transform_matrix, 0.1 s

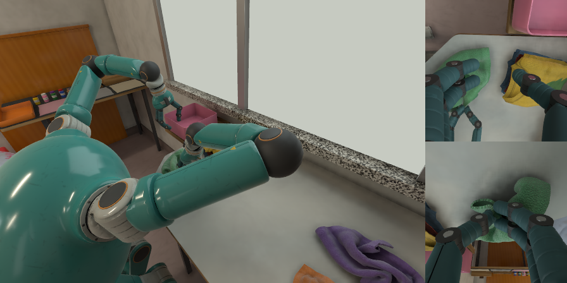R 393 -24 51, 6 47 -88, -100 5 -4, 0, tips 0 -7 146, 12 5 148, -12 4 147. L 464 149 164, 21 -1 -98, 98 -6 21, 40, tips 0 29 146, 12 -28 146, -12 -28 147. Base. Camera 56 -584 598, 54 63 -56, 72 -68 -8
right matrix: -0.028 -0.998 0.056 0.393 -0.879 0.051 0.474 -0.024 -0.476 -0.036 -0.879 0.051; gripper: 0.000; thumb: 0.000 -0.007 0.146; index: 0.012 0.005 0.148; middle: -0.012 0.004 0.147
left matrix: 0.062 0.976 0.208 0.464 0.998 -0.060 -0.014 0.149 -0.002 0.208 -0.978 0.164; gripper: 0.040; thumb: 0.000 0.029 0.146; index: 0.012 -0.028 0.146; middle: -0.012 -0.028 0.147
base: 0.000 0.000 0.000

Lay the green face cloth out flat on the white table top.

right matrix: -0.025 -0.996 0.081 0.391 -0.923 0.054 0.380 -0.026 -0.383 -0.066 -0.921 0.077; thumb: 0.000 0.008 0.139; index: 0.012 -0.008 0.141; middle: -0.012 -0.006 0.142
left matrix: 0.062 0.975 0.212 0.465 0.998 -0.059 -0.017 0.148 -0.004 0.212 -0.977 0.164; index: 0.012 -0.028 0.147; middle: -0.012 -0.029 0.146
